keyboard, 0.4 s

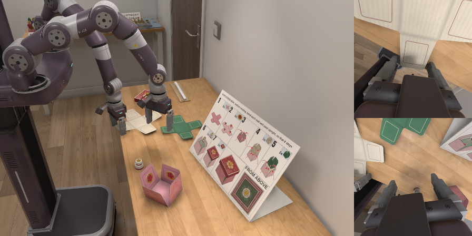R -78 700 1034, -1 100 0, 84 0 -55, 94. L -286 822 1181, 0 100 0, 58 0 -81, 84. Base. Camera 835, 0 55 84, 100 1 0

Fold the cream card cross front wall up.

R> a23 f7 w8 e10 L> d2 r23 e1
